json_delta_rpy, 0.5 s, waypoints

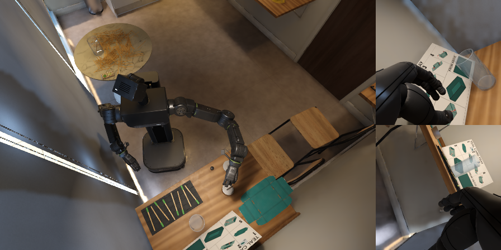R 301 -170 797, 45 4 -89, 56 77 32, 81, tips 13 -10 103, 18 89 104, 3 90 105, -11 90 102, -24 88 86. L 534 410 1091, 29 -14 -95, -85 42 -33, 24, tips 13 -21 105, 20 -57 105, 5 -57 105, -8 -34 56, -18 -33 50. Base. Camera 676 181 2205, -42 5 -91, 13 99 0

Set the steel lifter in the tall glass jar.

{"right": {"position": {"x": 0.0, "y": -0.1, "z": 0.0}}, "left": {"position": {"x": 0.7, "y": 54.8, "z": -22.0}, "rotation": {"roll": 16.5, "pitch": -3.1, "yaw": -3.5}, "grip": 0.29, "thumb": {"thumb_x": 0.1, "thumb_y": 0.1, "thumb_z": 0.0}, "index": {"index_x": -0.1, "index_y": 0.7, "index_z": 0.4}, "middle": {"middle_x": 0.0, "middle_y": 0.1, "middle_z": 0.0}, "ring": {"ring_x": 0.0, "ring_y": -0.1, "ring_z": 0.6}, "little": {"little_x": 0.2, "little_y": -0.1, "little_z": 0.0}}, "base": {"forward": -0.1, "left": 0.2, "turn_left": 0.0}}
